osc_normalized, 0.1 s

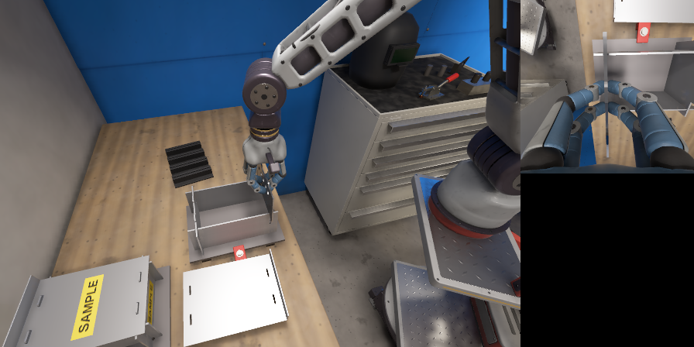R 787 132 155, 0 1 -100, 85 52 0, 0, tips 18 -7 146, 18 5 146, -18 5 146, -18 -7 146. Base. Camera 676 532 606, 20 -67 -71, -96 -29 0

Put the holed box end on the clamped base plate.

[0.001, 0.001, -0.024, 0.007, 0.001, 0.007, 1.00, 0.000, 0.000, 0.000, 0.000, 0.000, 0.000, 0.000, 0.000, 0.000, 0.000, 0.000, 0.000, 0.000, 0.000, 0.000]
